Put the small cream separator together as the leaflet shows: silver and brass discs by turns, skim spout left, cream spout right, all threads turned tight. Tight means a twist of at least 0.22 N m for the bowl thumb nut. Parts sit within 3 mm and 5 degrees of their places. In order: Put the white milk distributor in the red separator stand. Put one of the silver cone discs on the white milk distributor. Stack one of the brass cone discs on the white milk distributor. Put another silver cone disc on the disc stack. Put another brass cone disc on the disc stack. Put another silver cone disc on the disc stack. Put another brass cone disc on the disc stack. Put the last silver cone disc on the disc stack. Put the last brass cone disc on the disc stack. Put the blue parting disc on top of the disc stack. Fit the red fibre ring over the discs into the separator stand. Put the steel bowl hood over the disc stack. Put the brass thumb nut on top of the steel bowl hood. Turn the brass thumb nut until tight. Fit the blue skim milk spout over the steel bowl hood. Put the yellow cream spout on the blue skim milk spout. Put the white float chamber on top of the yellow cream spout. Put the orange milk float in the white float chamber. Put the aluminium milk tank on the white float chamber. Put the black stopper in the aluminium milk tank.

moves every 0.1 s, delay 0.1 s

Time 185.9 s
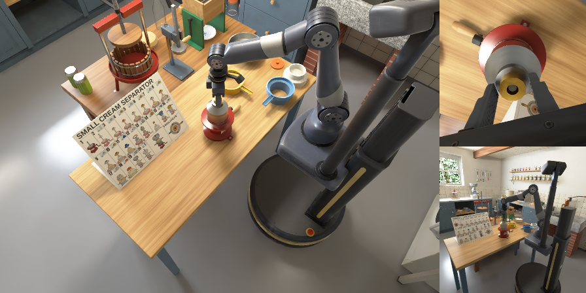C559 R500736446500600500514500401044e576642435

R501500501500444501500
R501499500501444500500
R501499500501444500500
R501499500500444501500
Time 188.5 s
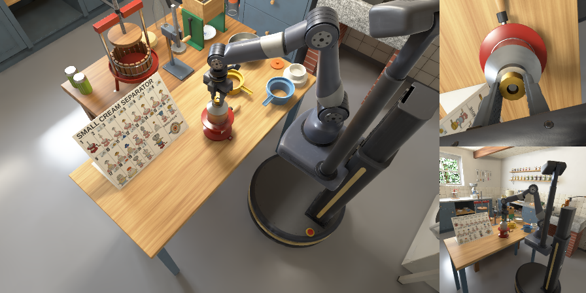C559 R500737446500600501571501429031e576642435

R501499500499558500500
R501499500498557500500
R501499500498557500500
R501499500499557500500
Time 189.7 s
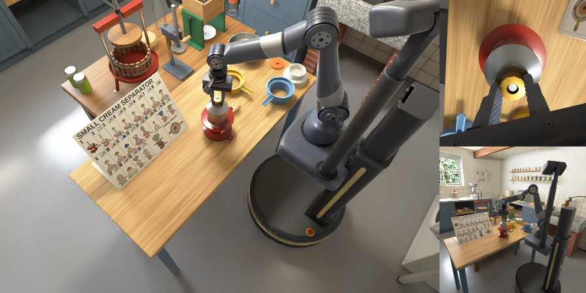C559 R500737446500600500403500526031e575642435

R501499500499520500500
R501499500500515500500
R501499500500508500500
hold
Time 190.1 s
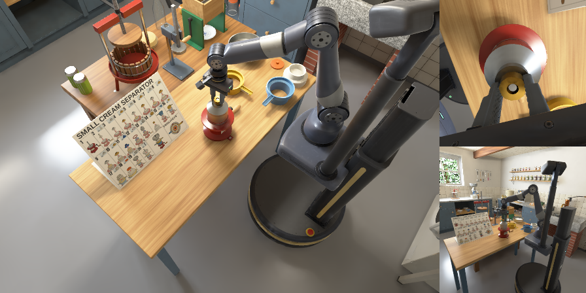C559 R500737446500600500418500558031e575642435

hold
R501499500500504500500
R501499500500508500500
R501499500500506501500
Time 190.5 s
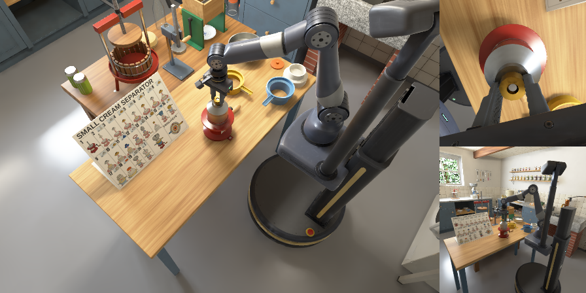C559 R500737446500600500421500561031e575642435

hold
hold
R501499500500502500517
hold
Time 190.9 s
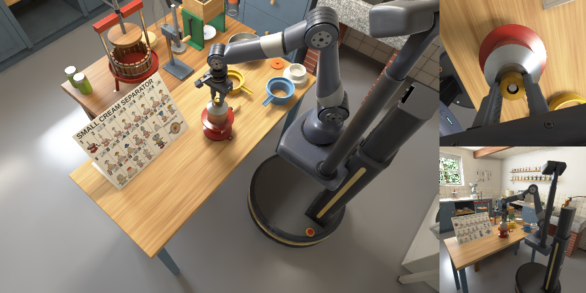C559 R500737446500600500424500564031e576642435

hold
hold
R501498501500497500500
R501488501500482500500
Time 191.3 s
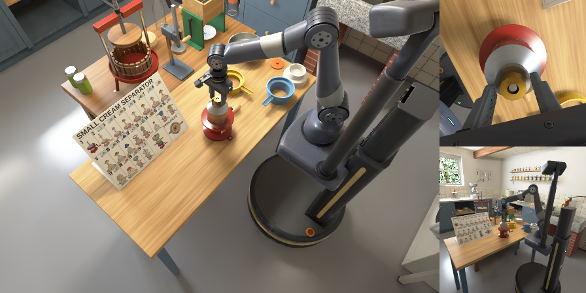C559 R500737446500600500424500565048e576642435

R502478501500467501500
R505477502500460501500
R509482506500459500500
R520488514500459500500
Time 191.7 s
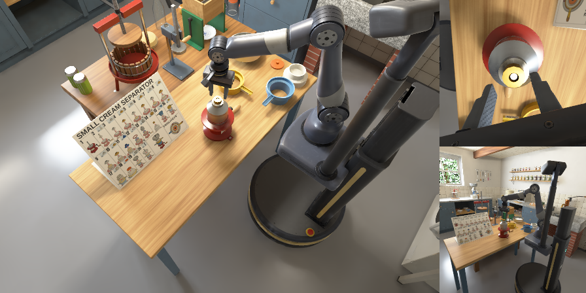C559 R501730446500600500404499530048e579640435

R531493522500459500500
R538496526500459500500
R538499526501459500500
R532500522501458500500
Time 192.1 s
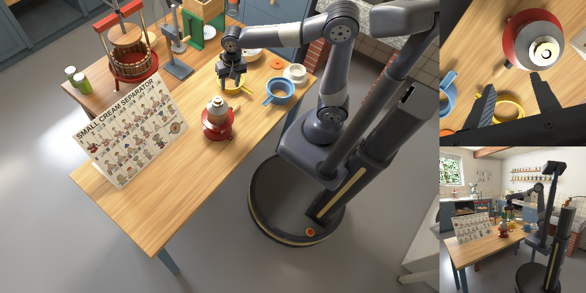C559 R515726456500600499408500461048e589637435

R523500516501462500500
R513500509500476500500
hold
hold
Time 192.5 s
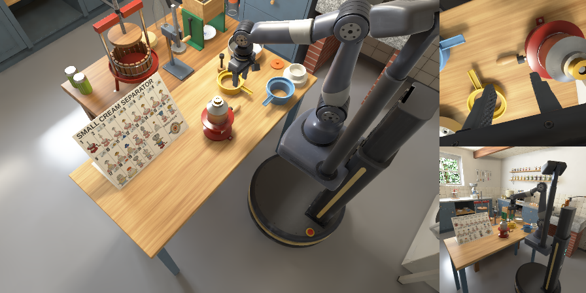C559 R523726462499600500433499425048e596635435

hold
hold
R511504508500500500471
R522509516
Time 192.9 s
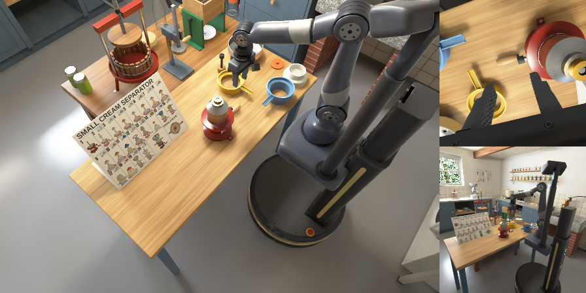C559 R523726462500600500434500425048e596636435

R531512522
R537515526
R540518528501499500500
R539518527
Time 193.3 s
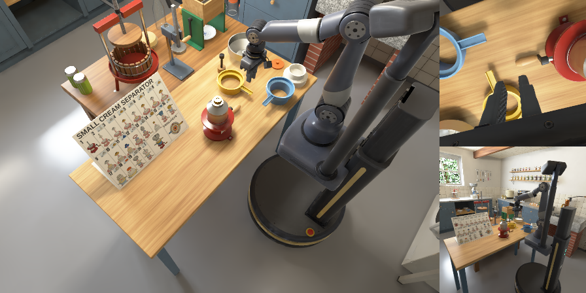C559 R538733472500600499434499425019e601635435

R539518527
R539517528
R539517528
R538517527
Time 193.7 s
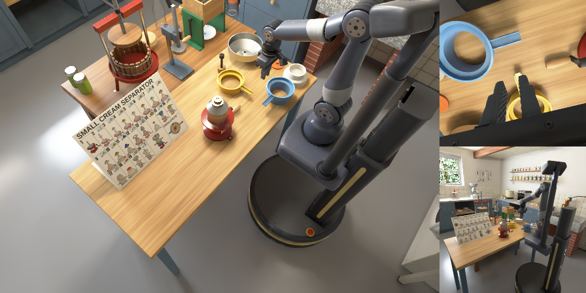C559 R553740483499600499435499424019e605635436

R539518528
R539518528
R538518527
R539519527
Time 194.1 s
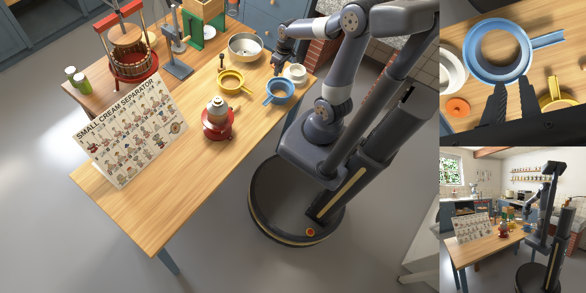C559 R571749496499600499435499424019e605635441

R538522527
R533525524501499499500
R521526516
R511524508
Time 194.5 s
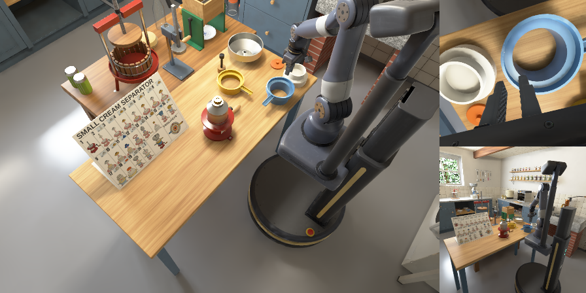C559 R585757505499600499435499424019e604637452

R504514503
hold
hold
hold
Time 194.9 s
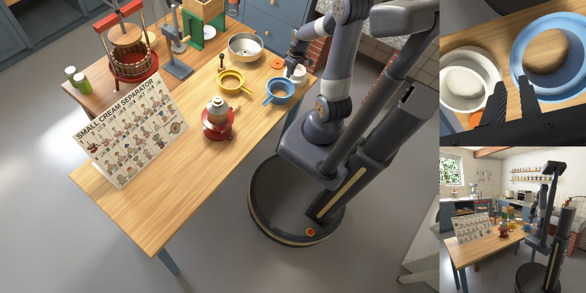C559 R588764507500600500436500423019e603639458

hold
hold
R500500499
hold
hold
R500500500
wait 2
R500514500
R500526501
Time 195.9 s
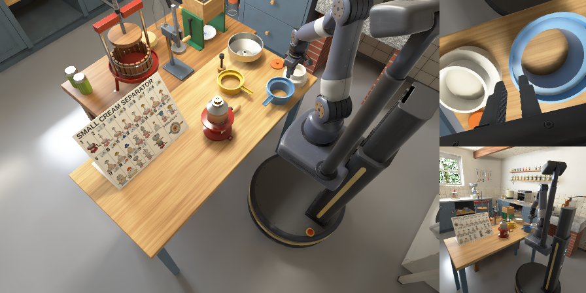C559 R588764507500600500436500423019e603639458

R500524501
R501515499
R501507499
R500502500
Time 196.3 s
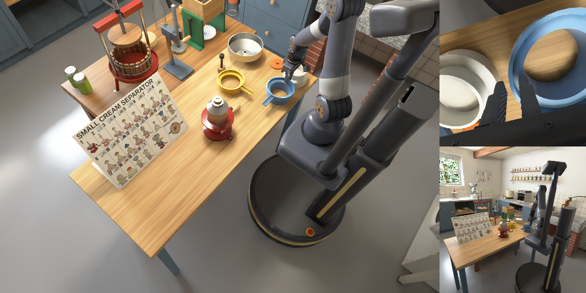C559 R588773507500600500436500423019e600643466

hold
R500499500500500500481
hold
R500500500
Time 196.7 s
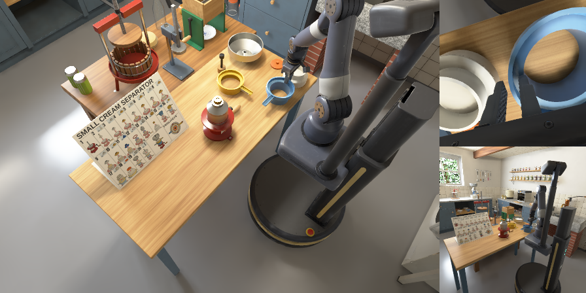C559 R588774508500600500436500423019e600643467

hold
hold
hold
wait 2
R500484499
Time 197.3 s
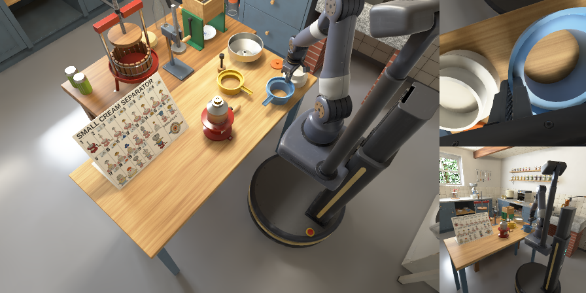C559 R588774508500600500436500423005e600643467

R499467499
R494455496
R488450492
R480451487
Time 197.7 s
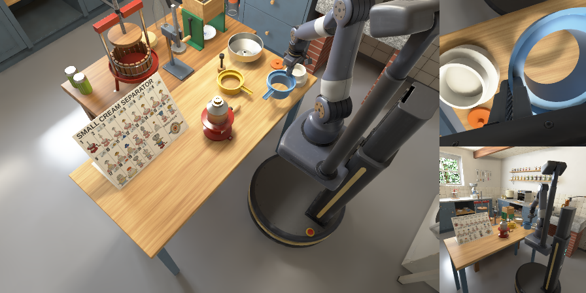C559 R586759506500600500436500423005e603638456

R472454482
R466461479
R462466476
R459472474499500501500
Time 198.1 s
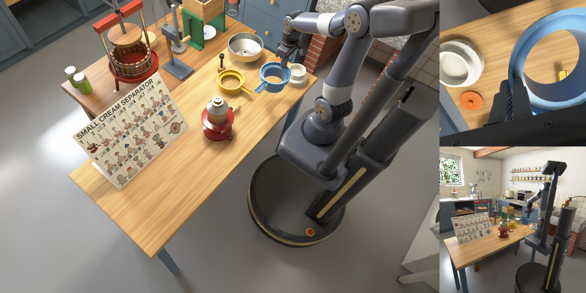C559 R573740498501600501436501424005e607635439

R458476473
R456477472
R455479471
R455480471
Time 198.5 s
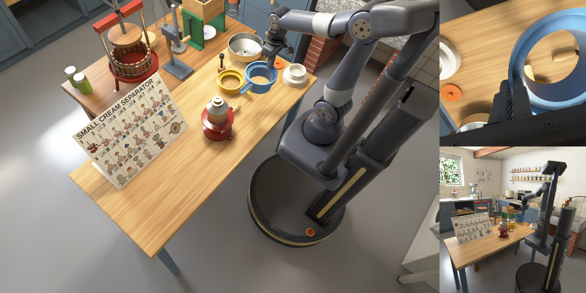C559 R555729486501600501435501424005e608634433

R455479472
R455479472
R455480472
R456480472
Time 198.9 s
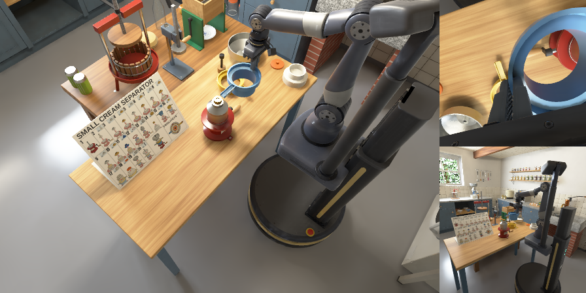C559 R536720474500600501435501424005e605634434

R456480472
R458484473
R461490475
R474503484
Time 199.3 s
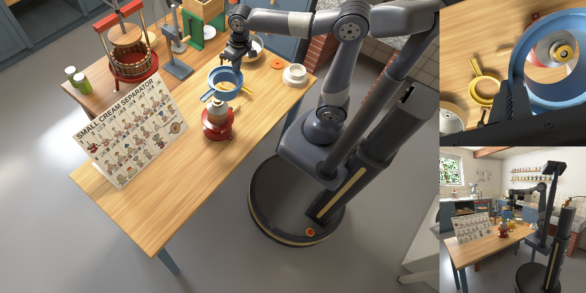C559 R517712462500600501435501424005e596636435

R488512492
R496510498499500501500
R500504500
hold
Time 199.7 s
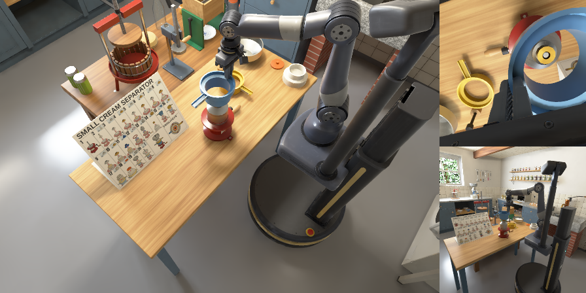C559 R511715459500600500435500424005e590637436

hold
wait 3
R502499501
hold
hold
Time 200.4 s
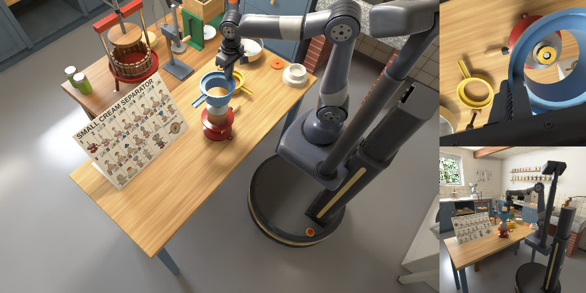C559 R511715459500600500435500424005e590637436

hold
R500511500
R500524500
R500531500
R501531500
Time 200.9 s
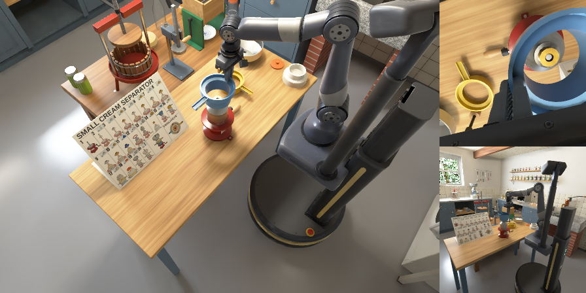C559 R511721459500600500435500424005e589637436

R501524500
R501517500
R501519500
R501525500
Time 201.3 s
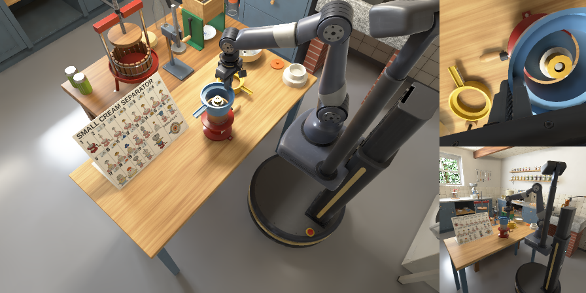C559 R511731459500600500435500424005e585638437

R501527500
R501526500
R501520500
R501514500
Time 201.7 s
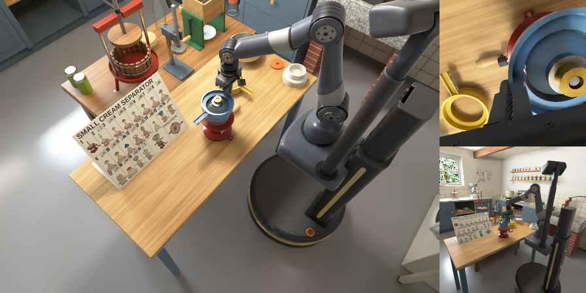C559 R511743459500600500435500424005e580640439

R501510500
R501507501
R501503501
R501500500500500500510
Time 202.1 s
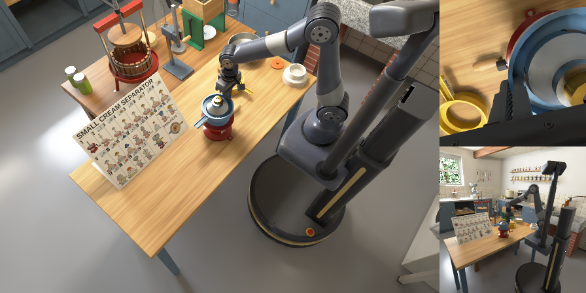C559 R511749459500600500436500424005e577641440

R501500500500500500508
hold
hold
hold
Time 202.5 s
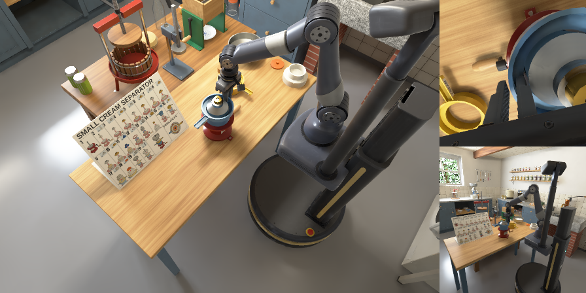C559 R511749459500600500436500424013e577641440

hold
R501486501
R501475503500502500506
R500478509500507500500
R499489516500511500500
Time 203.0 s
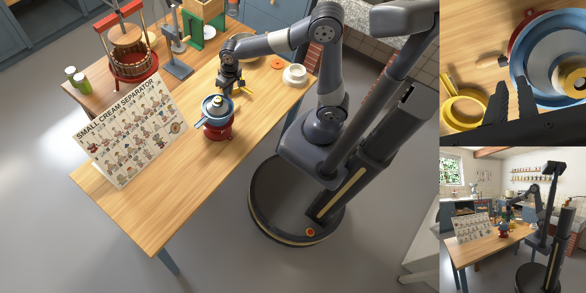C559 R511742460500600500434500425018e580640439

R499500523500515500500
R499507527500518500500
R498510527500519500500
R498509528500520500500
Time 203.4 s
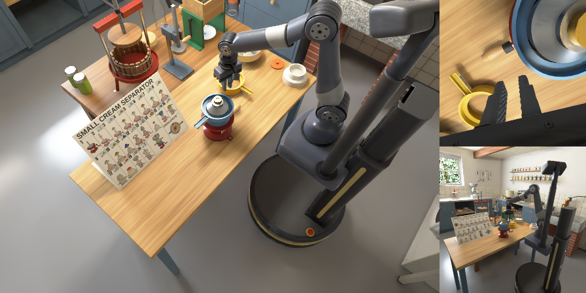C559 R510743468500600500420500440019e578641442

R498509528500519500500
R498509527500519500500
R498509527500519500500
R499509528500519500500
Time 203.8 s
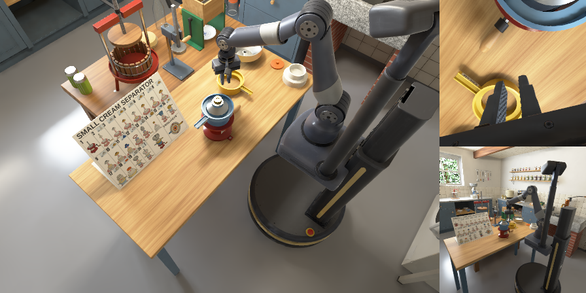C559 R509747482500600500405500470019e574645449

R499509527500519500500
R498509527501519500500
R498509527501519500500
R499509528500519501500
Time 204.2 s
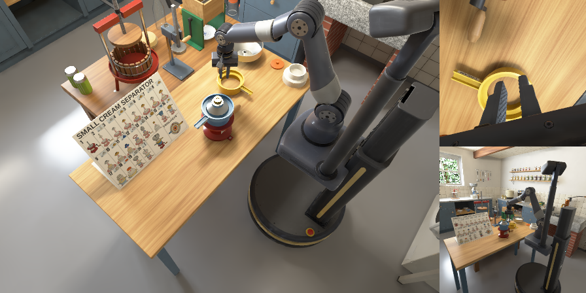C559 R508752494500600500400500499019e569649455

R499509527500519501500
R499509527500519500500
R498509527500519500500
R498509527500519500500
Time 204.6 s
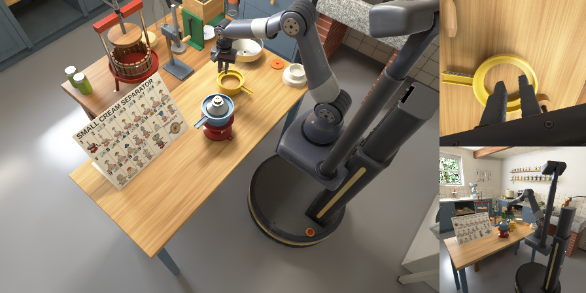C559 R507755505500600499403500525019e566654463

R499509527500519500500
R499509527500519500500
R498511526501518500500
R498515523501517500500
